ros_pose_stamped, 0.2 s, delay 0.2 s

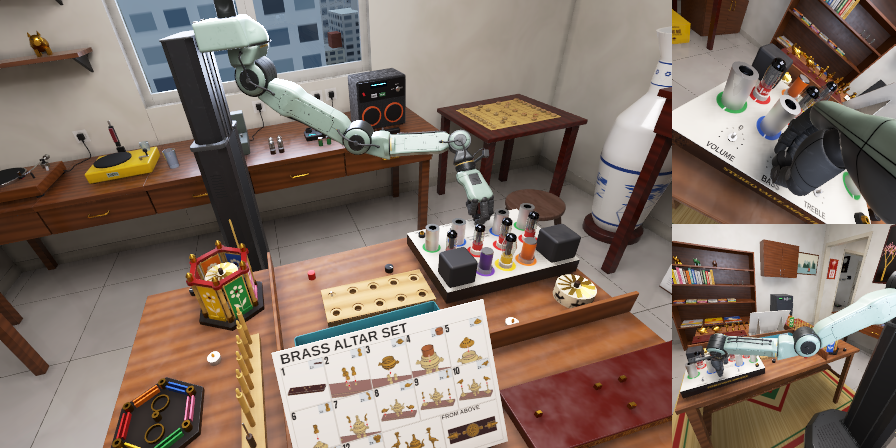R 777 -287 88, 2 -1 -100, 17 -98 2, 17, tips 20 38 148, 30 74 149, 8 75 148, -13 52 67. Base. Camera 312 -1303 818, -2 83 -56, 99 -5 -10
pose: {position: {x: 0.7769, y: -0.2872, z: 0.0875}, orientation: {x: 0.996, y: 0.086, z: 0.007, w: 0.007}}
gripper: {position: 0.0174}
thumb: {thumb_x: 0.0200, thumb_y: 0.0380, thumb_z: 0.1479}
index: {index_x: 0.0300, index_y: 0.0740, index_z: 0.1488}
middle: {middle_x: 0.0081, middle_y: 0.0749, middle_z: 0.1476}
ring: {ring_x: -0.0134, ring_y: 0.0521, ring_z: 0.0673}
base: {forward: 0.0000, left: 0.0000, turn_left: 0.000}

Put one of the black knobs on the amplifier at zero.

pose: {position: {x: 0.7742, y: -0.2873, z: 0.0603}, orientation: {x: 0.996, y: 0.086, z: 0.002, w: 0.003}}
gripper: {position: 0.0019}
thumb: {thumb_x: 0.0219, thumb_y: 0.0634, thumb_z: 0.1389}
index: {index_x: 0.0285, index_y: 0.0630, index_z: 0.1453}
middle: {middle_x: 0.0071, middle_y: 0.0648, middle_z: 0.1449}
ring: {ring_x: -0.0134, ring_y: 0.0522, ring_z: 0.0673}
base: {forward: 0.0000, left: -0.0002, turn_left: 0.000}
